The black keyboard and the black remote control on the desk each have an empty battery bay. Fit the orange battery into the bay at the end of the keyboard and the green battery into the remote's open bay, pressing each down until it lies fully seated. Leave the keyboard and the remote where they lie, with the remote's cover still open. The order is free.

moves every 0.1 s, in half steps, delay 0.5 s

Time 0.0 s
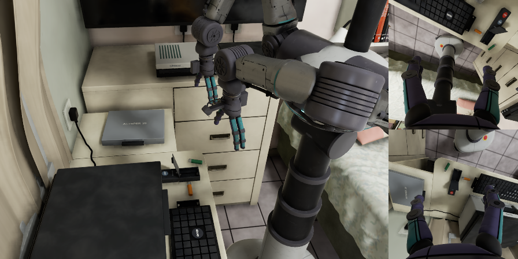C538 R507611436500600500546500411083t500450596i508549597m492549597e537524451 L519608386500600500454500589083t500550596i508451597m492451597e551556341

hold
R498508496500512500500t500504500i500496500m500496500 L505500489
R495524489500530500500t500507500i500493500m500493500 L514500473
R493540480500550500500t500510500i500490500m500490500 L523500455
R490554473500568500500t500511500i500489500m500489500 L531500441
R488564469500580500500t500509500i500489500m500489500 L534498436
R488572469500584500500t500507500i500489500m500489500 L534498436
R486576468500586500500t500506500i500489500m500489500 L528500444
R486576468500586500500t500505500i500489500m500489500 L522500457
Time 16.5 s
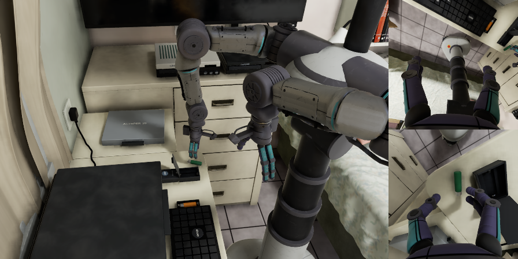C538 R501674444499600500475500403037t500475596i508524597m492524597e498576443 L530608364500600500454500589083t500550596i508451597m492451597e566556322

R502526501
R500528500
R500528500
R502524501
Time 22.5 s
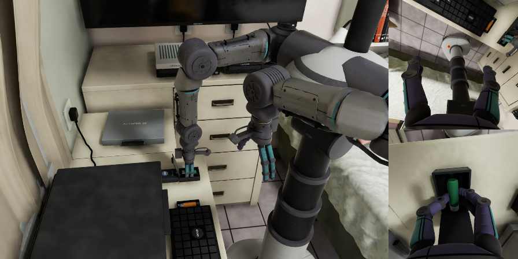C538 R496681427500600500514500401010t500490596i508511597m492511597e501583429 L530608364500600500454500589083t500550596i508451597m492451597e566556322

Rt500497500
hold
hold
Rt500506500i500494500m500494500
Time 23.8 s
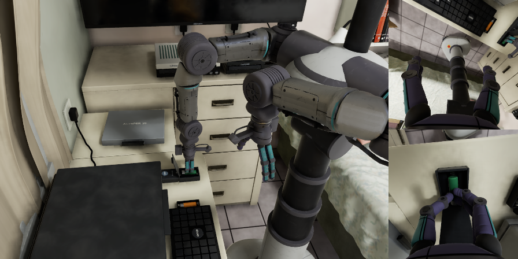C538 R496678427500600500514500401000t500495596i508504596m492505596e501580429 L530608364500600500454500589083t500550596i508451597m492451597e566556322

R500512500
R500514500
R500518500i500502501m500503502
R500518500i500503502m500504502
R500518500i500504502m500505503
R500520500t500501500
R500524500i500503503m500499500
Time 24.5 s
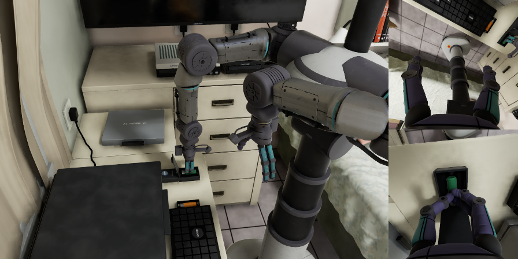C538 R496679427500600500514500401000t500495596i508503595m492503595e501581429 L530608364500600500454500589083t500550596i508451597m492451597e566556322

R500524500
hold
R497500500
hold
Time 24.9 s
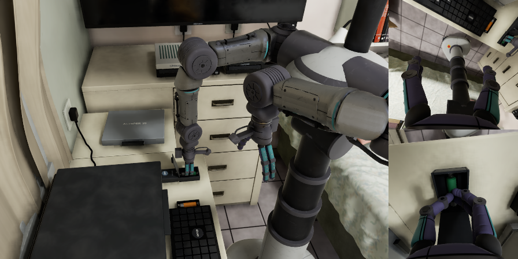C538 R496681427499600500514500401000t500495595i508504595m492507597e501583429 L530608364500600500454500589083t500550596i508451597m492451597e566556322

Ri500499499m500498498
Ri500496497m500497498
Ri500495497m500496497
R500500500i500498499m500498499
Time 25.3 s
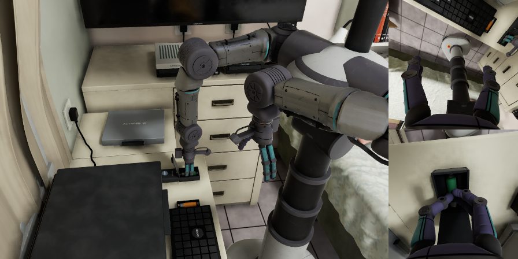C538 R496681427500600500514500401000t500494595i508504595m492506598e501583429 L531608364500600500454500589083t500550596i508451597m492451597e566556322

R500492500i500501501m500500501
R503476500t500499500i500502501m500502501
R507456500t500497500i500504501m500504501
R516440502t500493500i500506500m500506500
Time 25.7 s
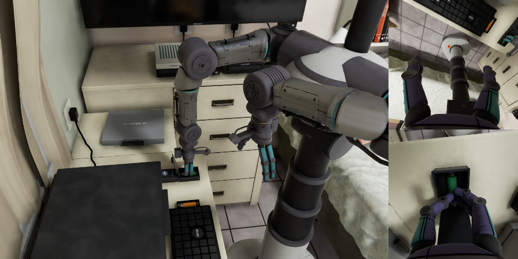C538 R495681427500600500514500401000t500495595i508505596m492505596e501583429 L530608364500600500454500589083t500550596i508451597m492451597e566556322

R531432505t500490500i500509500m500509500
R538432506t500488500i500511500m500511500
R530442502501500498500t500488500i500512500m500512500
R518460503t500488500i500512500m500513500
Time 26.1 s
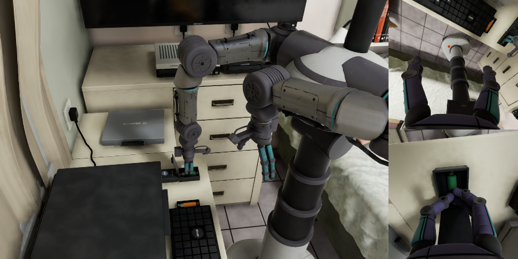C538 R496678427500600500514500401000t500495596i508506597m492505597e501578428 L530608364500600500454500589083t500550596i508451597m492451597e566556322

R508480503m500509500
hold
hold
hold
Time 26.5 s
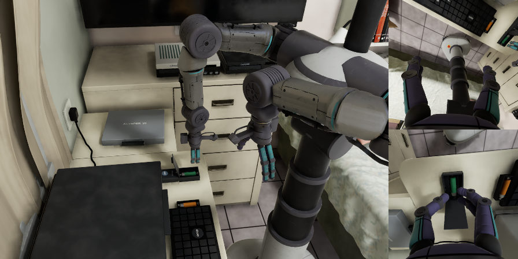C538 R502664428500600500514500401019t500484596i508515597m492514597e504564427 L530608364500600500454500589083t500550596i508451597m492451597e566556322

hold
hold
hold
hold
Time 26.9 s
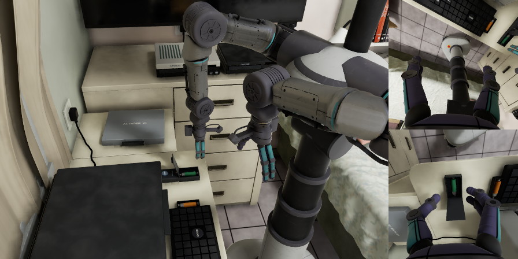C538 R503660428500600500514500401038t500475596i508524597m492524597e505561427 L530608364500600500454500589083t500550596i508451597m492451597e566556322

hold
hold
hold
hold
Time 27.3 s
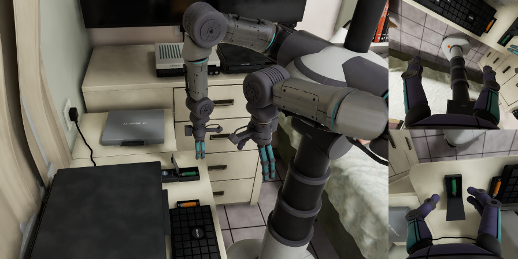C538 R503660428500600500514500401039t500475596i508525597m492525597e505561427 L530608364500600500454500589083t500550596i508451597m492451597e566556322

hold
hold
hold
hold
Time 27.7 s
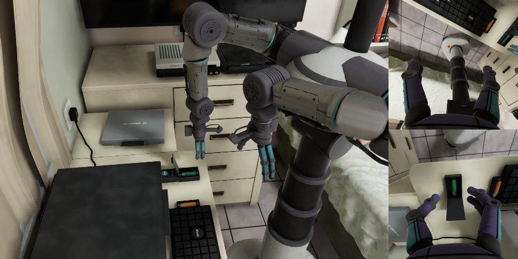C538 R503660428500600500514500401039t500475596i508525597m492525597e505561427 L530608364500600500454500589083t500550596i508451597m492451597e566556322

done
